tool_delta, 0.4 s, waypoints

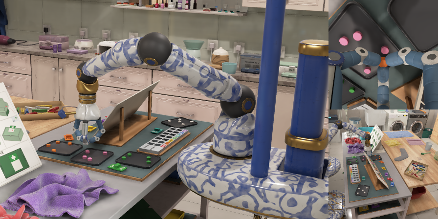R -246 557 1555, 0 100 -2, 2 2 100, 9, tips 0 -13 131, 11 6 131, -11 6 131. Base. Camera 608, 1 26 96, 100 -4 0

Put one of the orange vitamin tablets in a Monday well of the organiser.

R403481495500499472491t500506496i492495494m508495495 B500500500
